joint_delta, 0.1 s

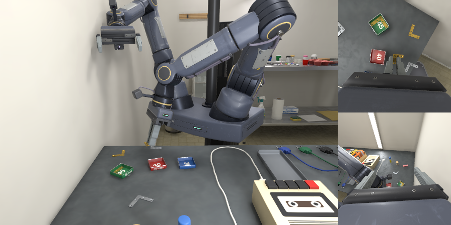R joints -13 3 1 112 54 31 93, 470 -35 355, 53 75 -39, 82 -57 1, 110. L joints 17 44 47 115 105 -48 47, 455 65 59, 28 -15 -95, -49 -87 -1, 9. Torso joints 449. Camera 928 558 379, -72 -62 -31, -65 76 -3

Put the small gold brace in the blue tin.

R500500500500500499499500 L621456551540537522359491
